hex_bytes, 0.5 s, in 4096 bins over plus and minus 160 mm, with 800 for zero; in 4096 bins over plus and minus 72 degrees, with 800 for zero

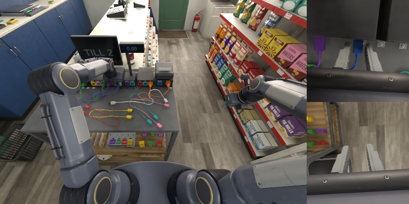R 382 495 367, -1 94 34, 100 0 1, 31. L -249 574 611, 0 94 34, 100 0 0, 26. Base. Head 0 52. Camera 1505, 0 79 62, 100 0 0

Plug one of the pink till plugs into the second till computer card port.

7FC8007FC800800800B7D67EBAD5FA70F801A94BD27FB800801800800
